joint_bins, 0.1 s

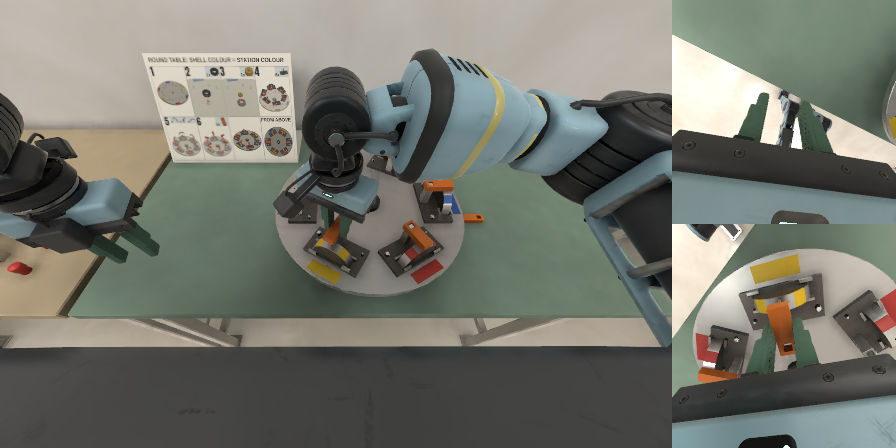R joints 117 15 -85 105 -88 96 121, 417 -2 982, 1 -1 -100, 50 86 0, 21. L joints 124 74 -86 135 100 -97 -104, 352 312 1008, 1 0 -100, 26 -97 0, 36. Torso joints 417. Base. Head 0 54. Camera 181 0 1315, 59 0 -81, 0 -100 0

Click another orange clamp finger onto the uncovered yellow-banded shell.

128 128 128 128 128 128 128 0 128 128 128 128 128 128 128 83 128 128 128 128 128 128
